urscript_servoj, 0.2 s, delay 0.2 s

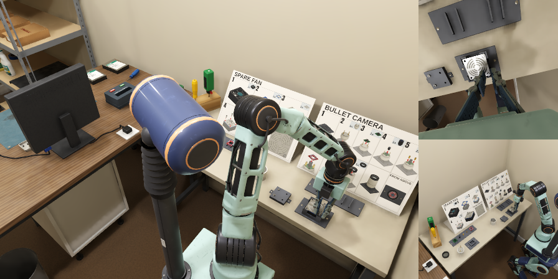R joints -28 26 -57 119 29 50 -43, 408 -137 58, 0 0 -100, -6 -100 0, 17. Torso joints 249. Base. Camera -381 -215 1008, 61 44 -66, 58 -82 -1
servoj([-0.4934, 0.4461, -1.0026, 2.0828, 0.5009, 0.8699, -0.7449])
rq_move(224)
set_torso([0.249])
set_base([0.000, 0.000, 0.0000])

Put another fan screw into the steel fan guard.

servoj([-0.6070, 0.4020, -1.0335, 2.0755, 0.4473, 0.9000, -0.6229])
